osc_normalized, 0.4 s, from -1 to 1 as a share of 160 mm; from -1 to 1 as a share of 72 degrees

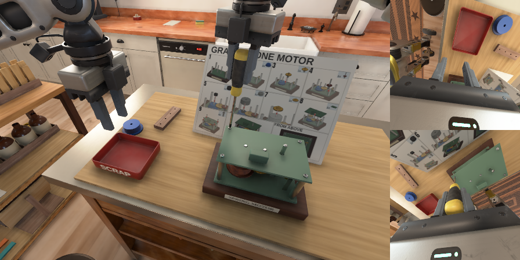R 509 53 286, 0 0 -100, -34 -94 0, 29. L 360 284 223, 0 0 -100, 100 2 0, 38. Base. Head 18 41. Camera 120 26 456, 72 24 -66, 31 -95 0

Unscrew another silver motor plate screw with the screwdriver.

[0.003, 0.009, 0.020, 0.004, 0.000, 0.611, 0.66, 0.000, 0.000, 0.000, 0.000, 0.000, 0.000, 0.30, 0.000, 0.000, 0.000, 0.000, 0.000]
